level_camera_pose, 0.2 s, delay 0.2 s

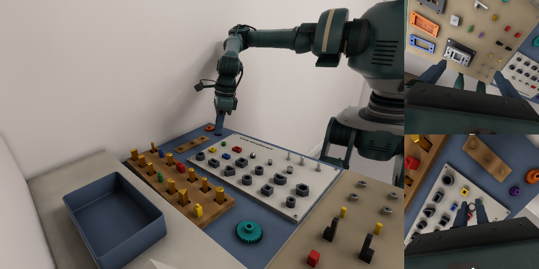R 30 330 701, -20 98 -1, -3 0 100, 18. L 416 149 246, 0 100 0, -83 0 56, 110. Base. Camera 420, -4 44 90, 100 8 0
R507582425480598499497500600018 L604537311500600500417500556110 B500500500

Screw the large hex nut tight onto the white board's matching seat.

R523582413474593475428499570009
